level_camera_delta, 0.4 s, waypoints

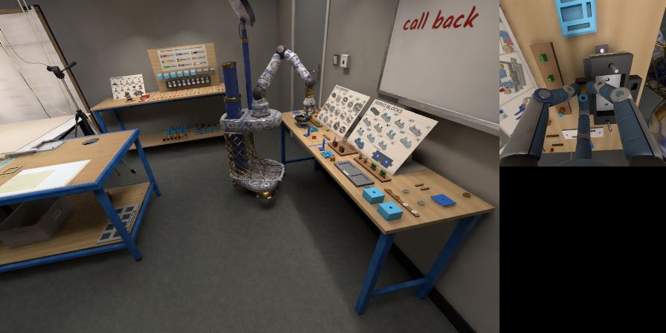R 414 593 1640, 1 100 1, -89 0 46, 10, tips 0 -13 146, 14 5 146, -9 8 146. Base. Camera 1392, -5 53 85, 100 9 0

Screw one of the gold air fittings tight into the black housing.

R500500501500508500490t500505498i492499497m504494497 B500500500
